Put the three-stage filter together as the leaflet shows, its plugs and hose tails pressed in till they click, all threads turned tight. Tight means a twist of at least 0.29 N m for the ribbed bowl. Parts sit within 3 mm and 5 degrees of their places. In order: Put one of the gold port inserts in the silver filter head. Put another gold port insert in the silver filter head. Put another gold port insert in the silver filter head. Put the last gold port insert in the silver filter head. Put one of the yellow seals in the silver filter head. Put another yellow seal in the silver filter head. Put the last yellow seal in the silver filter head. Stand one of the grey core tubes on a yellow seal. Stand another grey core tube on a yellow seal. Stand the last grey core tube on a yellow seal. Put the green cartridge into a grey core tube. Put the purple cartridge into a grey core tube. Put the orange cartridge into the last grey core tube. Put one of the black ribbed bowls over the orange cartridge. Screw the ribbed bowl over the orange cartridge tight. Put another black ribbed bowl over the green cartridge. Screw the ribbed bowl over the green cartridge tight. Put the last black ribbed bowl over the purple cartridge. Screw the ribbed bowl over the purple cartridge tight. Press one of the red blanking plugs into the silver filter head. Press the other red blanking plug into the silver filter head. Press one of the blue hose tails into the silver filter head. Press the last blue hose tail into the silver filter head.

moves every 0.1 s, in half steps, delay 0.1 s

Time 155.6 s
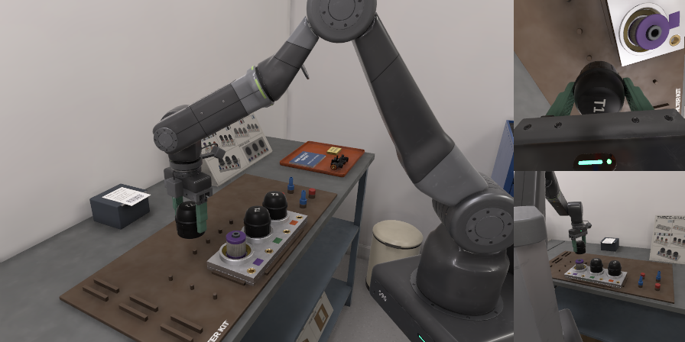C522 R461605434500600500579500438070e531491408

R553478496500440500500
R555480495501440498500
R555482495501440498500
R555488495500440500500
R555494497500442500500
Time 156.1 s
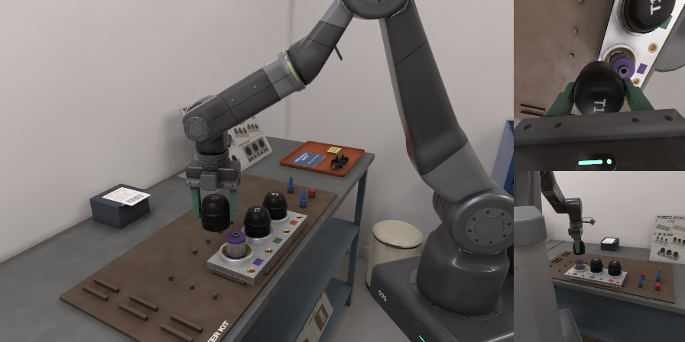C522 R475599433500600500600500492070e543483407

R544510498500446500500
R532524498500452500500
R517518499500472500500
hold
R502498499500498500500
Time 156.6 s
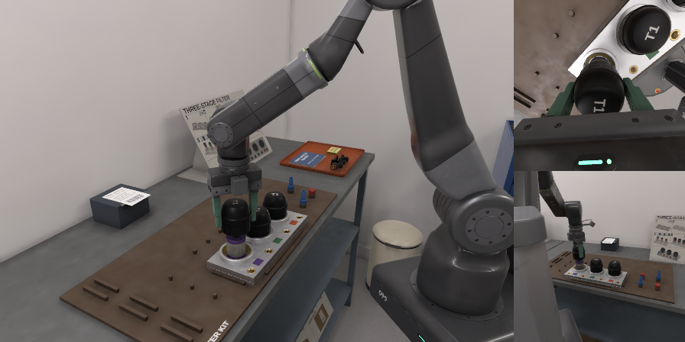C522 R485603432500600500593500536070e547480406

hold
hold
R502518499
R502538499
R501548498
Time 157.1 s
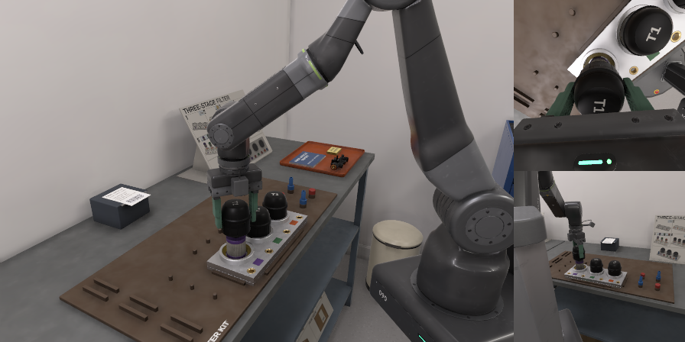C522 R485604432500600500593500537070e546481406

R501548498
R502538499
R504524499
R504512499
R502506499502508501500
